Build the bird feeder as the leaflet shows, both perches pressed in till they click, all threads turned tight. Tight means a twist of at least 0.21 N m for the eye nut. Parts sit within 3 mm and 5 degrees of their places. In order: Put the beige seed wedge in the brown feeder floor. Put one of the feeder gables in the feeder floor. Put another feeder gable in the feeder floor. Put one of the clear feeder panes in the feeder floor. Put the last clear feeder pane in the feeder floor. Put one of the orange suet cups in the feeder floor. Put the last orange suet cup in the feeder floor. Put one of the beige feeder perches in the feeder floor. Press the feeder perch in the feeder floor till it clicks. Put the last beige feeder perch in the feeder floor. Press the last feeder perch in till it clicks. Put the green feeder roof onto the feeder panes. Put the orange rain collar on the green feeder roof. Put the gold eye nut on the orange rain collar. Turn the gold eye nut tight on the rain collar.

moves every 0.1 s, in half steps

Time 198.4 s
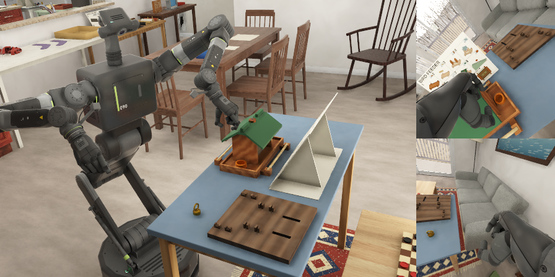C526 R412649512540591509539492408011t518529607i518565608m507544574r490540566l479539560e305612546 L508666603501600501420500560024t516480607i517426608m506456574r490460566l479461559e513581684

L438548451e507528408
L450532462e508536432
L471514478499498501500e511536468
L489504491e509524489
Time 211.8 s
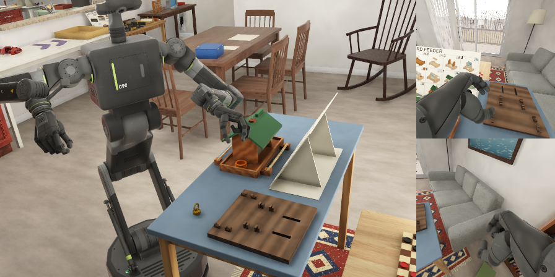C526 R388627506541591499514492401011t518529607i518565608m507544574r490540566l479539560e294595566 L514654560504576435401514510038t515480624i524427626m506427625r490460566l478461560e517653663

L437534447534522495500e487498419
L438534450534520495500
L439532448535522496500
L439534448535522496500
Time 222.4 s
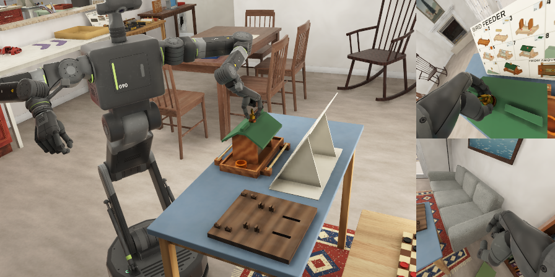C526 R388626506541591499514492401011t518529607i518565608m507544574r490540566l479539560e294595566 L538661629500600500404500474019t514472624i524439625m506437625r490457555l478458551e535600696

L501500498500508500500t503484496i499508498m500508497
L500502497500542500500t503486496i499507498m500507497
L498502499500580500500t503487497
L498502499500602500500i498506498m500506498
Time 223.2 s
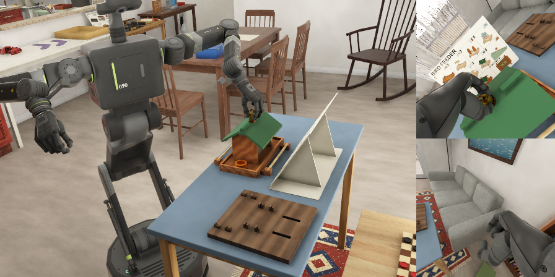C526 R388626507541591498514492401011t518529607i518565608m507544574r490540566l479539560e294595566 L538662629500600501430499571019t516472624i523439626m506437625r490457555l478458551e522589720

L497502500498604503500t500489497
L498500499492586514500
L495498496492572524500
L492500497496578522500
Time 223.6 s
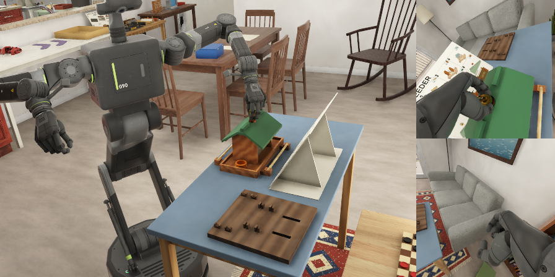C526 R388626506541591498514492401011t518529607i518565608m507544574r490540566l479539560e294595566 L537662629491600500479498598019t514471624i523439625m506436625r490457555l478458551e519584722

L494502498496606505500
L499504502492636484500
L503502502490642480500
L504502501491630489500
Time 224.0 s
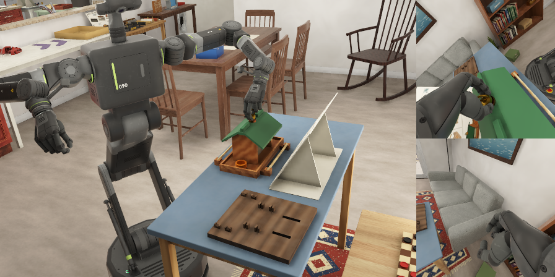C526 R388626507541591498514492401011t518529607i518565608m507544574r490540566l479539560e294595566 L537662630500600501560499580018t516471624i524439625m506436625r490457555l478458551e525591716

L506502499497616498500
L505502496499608502500
L505502496502606501500t498490498i499505499
L504502495502606501500
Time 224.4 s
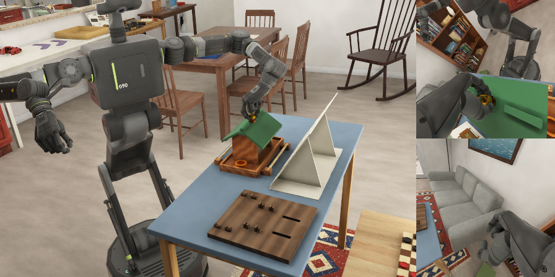C526 R388626507541591498514492401011t518529607i518565608m507544574r490540566l479539560e294595566 L538662630500600499598500520019t517471624i524439626m506436625r490457555l478458551e533599702

L504502495503598500500
L504502495503564500500
hold
Lt496491497
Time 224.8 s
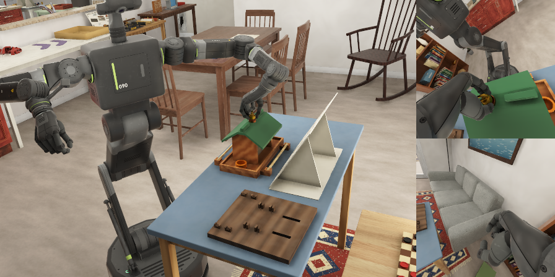C526 R388626506541591498514492401011t518529607i518565608m507544574r490540566l479539560e294595566 L538662630500600500599500484019t517471624i524439626m506436625r490457555l478458551e537603692

L501502496500500500500
hold
hold
Le502488497
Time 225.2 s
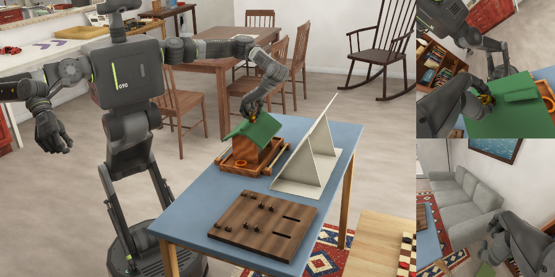C526 R388626507541591498514492401011t518529607i518565608m507544574r490540566l479539560e294595566 L538662630500600500599500484019t516471624i524439626m506436625r490457555l478458551e537603692

Le504480495
Le504478495
Le504480495
hold
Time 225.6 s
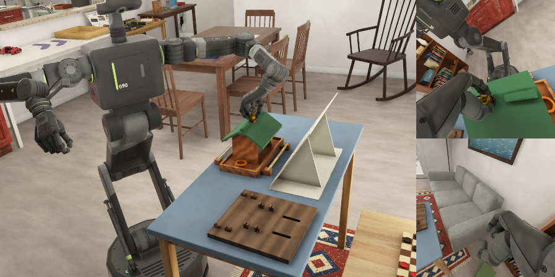C526 R388626507541591498514492401011t518529607i518565608m507544574r490540566l479539560e294595566 L538662630500600500599500484019t516471624i524439626m506436625r490457555l478458551e537599691

Le505480494
hold
Re500500500 Le503476492
Le505480494
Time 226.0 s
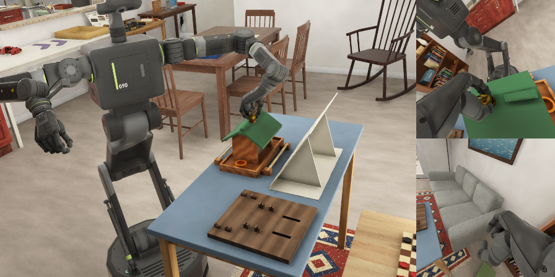C526 R388626507541591498514492401011t518529607i518565608m507544574r490540566l479539560e294595566 L538662630500600500599501484019t516471624i524439626m506436625r490457555l478458551e537596690

Re500500500 Lt496490498e501476491
Re502500501 Le501476491
hold
hold
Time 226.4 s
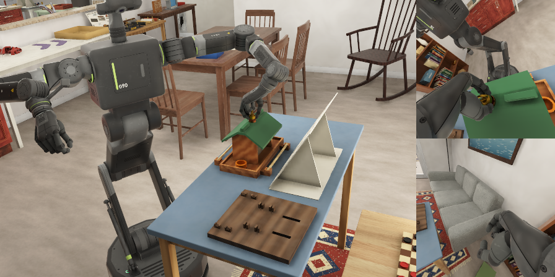C526 R388626507541591498514492401011t518529607i518565608m507544574r490540566l479539560e294595566 L538662630500600500599500484019t515471624i524439626m506436625r490457555l478458551e537592689

hold
L499498487t497493498i500503499m500504499
L500494480t499498500i500501500m500501500
L500484480t500501500i500499500m500499500
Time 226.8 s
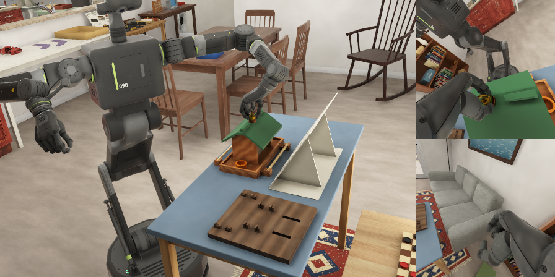C526 R388626507541591498514492401011t518529607i518565608m507544574r490540566l479539560e294595566 L538662628500600500599500484020t515472624i524438626m506435626r490457555l478458551e538592688

L499470487t500501500i499499500
L499458494501494498500t500502500i499499500m500498500
L500456500501482498500t500502500i499499500m500497500
L502462501500448500500t500503500i500495500r500501502l500501501
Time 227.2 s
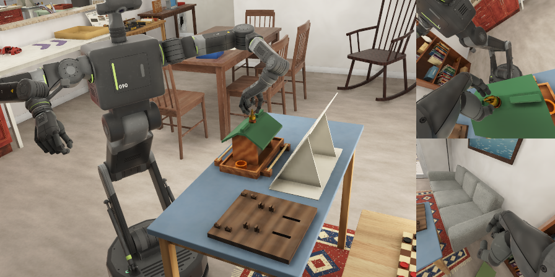C526 R388626506541591499514492401011t518529607i518565608m507544574r490540566l479539560e294595566 L538654627500600501600500492025t515475624i523436626m506433625r490457556l478458551e537591690

L503468502500412500500t500501500i500494499m500498500r501504504l501503503
L505478504500390500500r500501505l501502506
L503490502500386500500r500501503l501501504
L503498502498386499500r500500506l500500502
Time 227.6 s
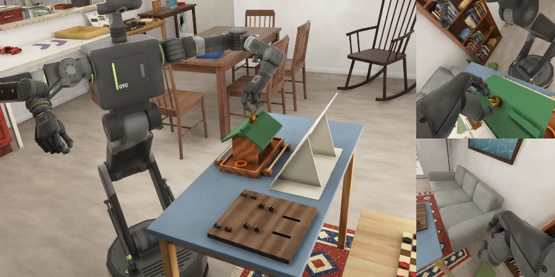C526 R388626506541591499514492401011t518529607i518565608m507544574r490540566l479539560e294595566 L539651628500600501580499560029t515475624i523431625m506432625r490459561l478460556e531596706

L502500501498386499500t500497500i500502500m500503500r500501506l501501504e440544590
L500498503500386500500t500495500i500504500m500505500
L499498502499386502500t500495500m500505500r500500502
L500498503500392500500t500496500i500504500l500500501e448524554
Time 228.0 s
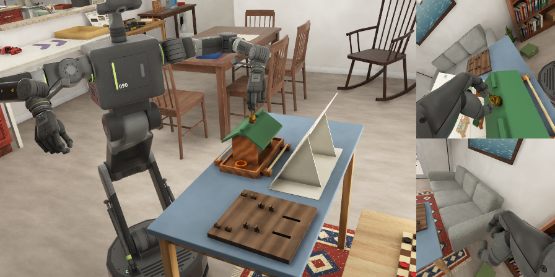C526 R388626506541591498514492401011t518529607i518565608m507544574r490540566l479539560e294595566 L539651628500600501525499597021t515471624i523434625m506436625r490460566l479461559e520603722

L502498501498398499500t500499500i501500500
L500498500498404499500t500493498i500503499m500504498r500500498l500499499
L498500499500404500500t500499500i501500500m500501500r500500499l500499500e489508512
L498502499500404500500t500493498i499503499m500503499r500500499l500500499
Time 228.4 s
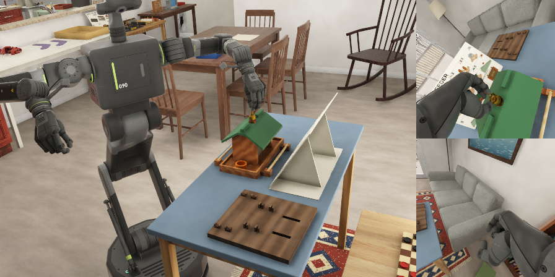C526 R388626507541591498514492401011t518529607i518565608m507544574r490540566l479539560e294595566 L538651629500600501452499588014t515467624i524436625m506439625r490460565l479461559e514605728

L501508498500402500500t500503501i500498501m500499501
L500516500500412500500t500501500i500499500r500500501l500500501
L501526498500452500500t500496499i500502500m500502499r500500499l501500500e523496475
L502528497500500500500t500502500i500502500m500499500r500500501l501500501
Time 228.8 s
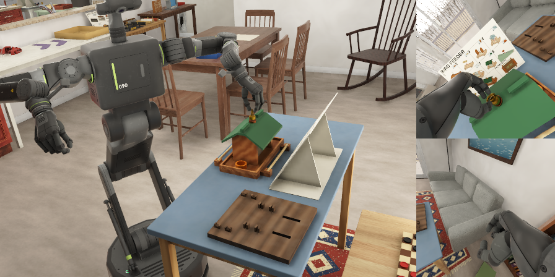C526 R388626506541591498514492401011t518529607i518565608m507544574r490540566l479539560e294595566 L538654629500600500418500558011t515465623i523437625m506440624r490460565l479461559e519604723

L504520498500550500500e479488522
Re500500500 L503510500502580501500t500504501e476462530
Re499500502 L503502500500590500500e485448521
Re499500502 L502498497500588500500i500501500e496454505
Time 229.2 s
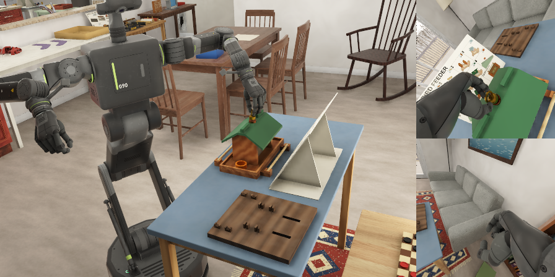C526 R388626507541591498514492401011t518529607i518565608m507544574r490540566l479539560e294595566 L539656629500600501456499590017t515469624i523436626m506438625r490460566l479461560e516599727

L502498494498584499500
L500498493498586499500
L499498494499586502500i500503499
L498500496499590502500
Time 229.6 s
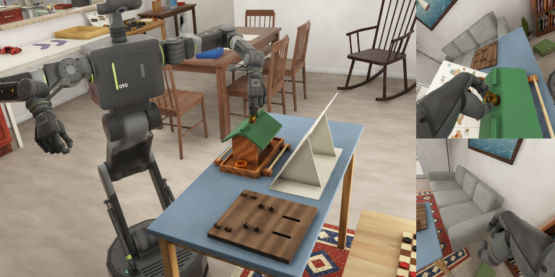C526 R388626506541591498514492401011t518529607i518565608m507544574r490540566l479539560e294595566 L539656628500600501512499599016t515469624i523437625m506438625r490460566l479461560e518595724

L498500496500600500500
L496500495500612500500i501503500
L496498495500618500500
L495498496500618500500
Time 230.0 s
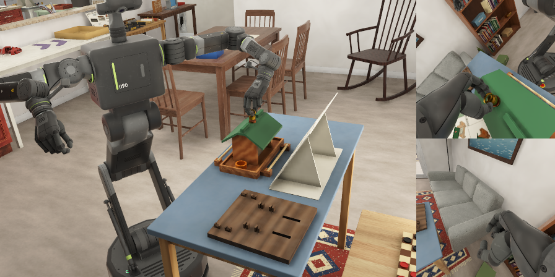C526 R388626506541591498514492401011t518529607i518565608m507544574r490540566l479539560e294595566 L539656627500600500576500565016t515469624i524438626m506438625r490460566l479461560e528596712

L496500499500618500500
L496500499502616501500
Re499500502 L497500500502616501500e535496407
L499494502501590498500i499503499
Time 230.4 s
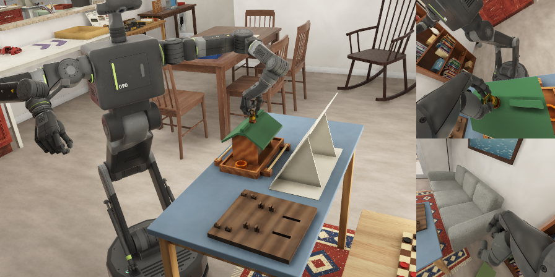C526 R388627506541591499514492401011t518529607i518565608m507544574r490540566l479539560e294595566 L538657627500600500600500492016t515469624i525437626m506438625r490460566l479461560e536597694

L502482501501512498500
L504474501501436498500
L506472502500394500500
L505476504500384500500
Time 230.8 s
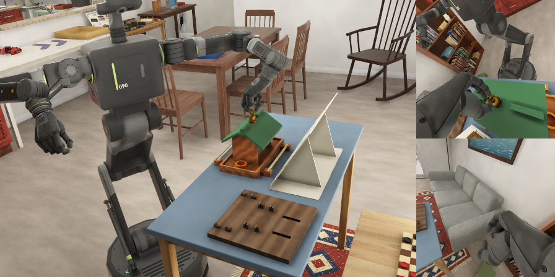C526 R388626506541591499514492401011t518529607i518565608m507544574r490540566l479539560e294595566 L538652627501600501595499530015t515469624i524440625m506438625r490460566l479461560e535596698

L503484502500382500500i500500499
L502492501499382502500i500498500
L502496501497382500500e442506594
L502498501498384499500i500498501
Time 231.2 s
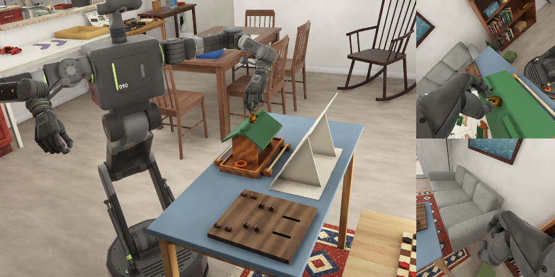C526 R388626506541591499514492401011t518529607i518565608m507544574r490540566l479539560e294595566 L539651628500600501547499588016t515469624i524438625m506438625r490460566l479461560e525596716

L500498503498392499500e446504567
L499496502497400500500
L500496500497404500500
L500498500498408499500e478496524
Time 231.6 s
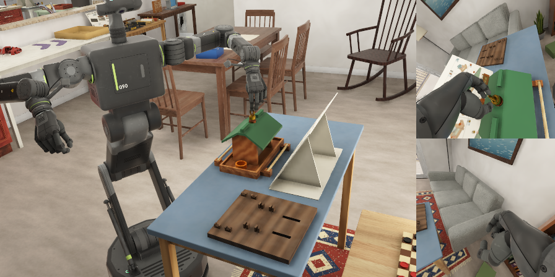C526 R388626507541591498514492401011t518529607i518565608m507544574r490540566l479539560e294596566 L539651629499600501482499598016t515469624i524437625m506438625r490460566l479461560e517596726

L498498499498412499500
L498498499498410499500
L500500500500408500500
L501498498500402500500
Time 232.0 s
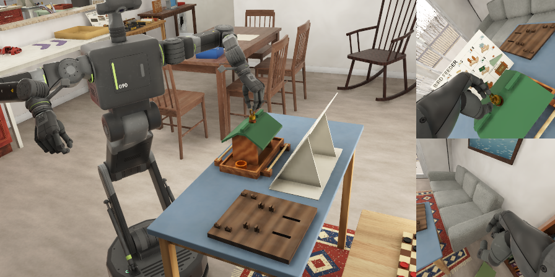C526 R388626507541591498514492401011t518529607i518565608m507544574r490540566l479539560e294595566 L538651629499600500435499576016t515469624i524437625m506438625r490460566l479461560e517596726

L501498498500394500500
L500504497500390500500
L498512499501392498500
L500522497501430498500
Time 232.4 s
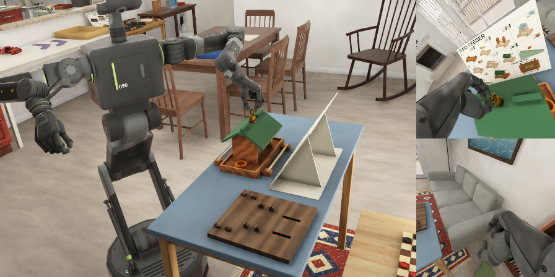C526 R388626506541591498514492401011t518529607i518565608m507544574r490540566l479539560e294595566 L538652629499600499401499515016t515469624i524437625m506438625r490460566l479461560e528596711

L501530498503478500500
L503526500503538500500
L503514502502586501500e449496584
L503502502500608500500t499499500e431496598
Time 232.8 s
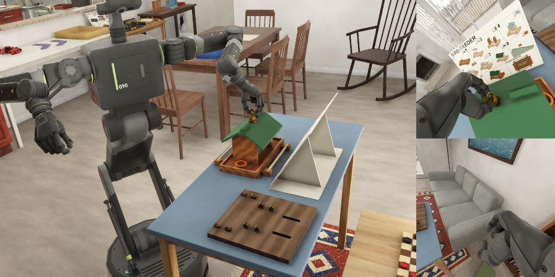C526 R388627506541591499514492401011t518529607i518565608m507544574r490540566l479539560e294595566 L538657629499600500407499537017t516470624i524437626m506438625r490460566l479461560e527596714

L502498501500608500500e433482582
L501498498500602500500
L502500497500592500500i500503499
L504498495497584500500
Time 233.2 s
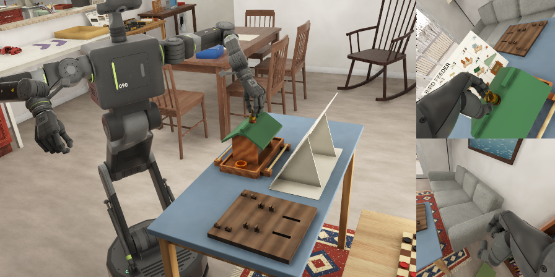C526 R388626507541591498514492401011t518529607i518565608m507544574r490540566l479539560e294594566 L539657629500600501449499586017t515469624i524435626m506438625r490460566l479461560e517592725

L502498494497578500500i500505499
L501498496499578502500
L501498496499578502500i500505499
L500498497499580502500i499505499
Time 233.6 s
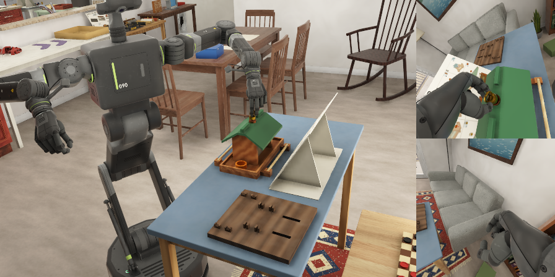C526 R388626506541591498514492401011t518529607i518565608m507544574r490540566l479539560e294594566 L539657629500600501499499600017t515468624i524436626m506438625r490460566l479461560e518591724

L499498494499588502500
L498498496499598502500i499506498
L498498496499610502500
L498498496499616502500
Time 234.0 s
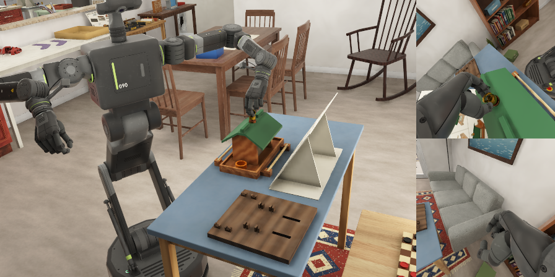C526 R388626506541591498514492401011t518529607i518565608m507544574r490540566l479539560e294594566 L539657628500600500562500579015t515468624i523438625m506438625r490460566l479461560e525594716

L498498496500622500500
L497498498500626500500
L496498499500626500500
L496498499502624501500e537508405
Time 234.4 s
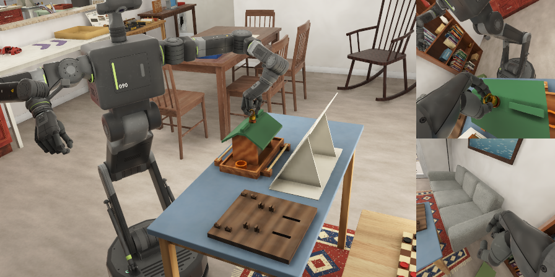C526 R388626506541591499514492401011t518529607i518565608m507544574r490540566l479539560e294594566 L538657627500600499600500506015t515468624i523439625m506438625r490460566l479461560e535598697

L497498500503598500500
L500498500501552498500i500502500
Li500502500
L500500503500502500500i500502500
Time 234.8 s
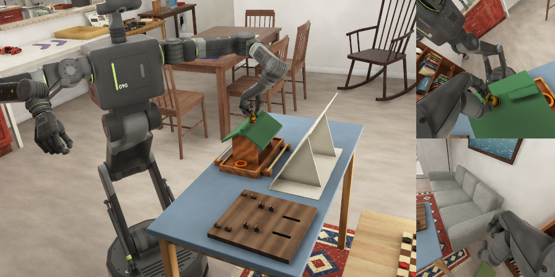C526 R388627506541591499514492401011t518529607i518565608m507544574r490540566l479539560e294595566 L538657627500600500596500473015t515468624i523439625m506438625r490460566l479461560e538598688

Li500501500
L502498501502492501500
L504486498502452501500
L505476496500408500500
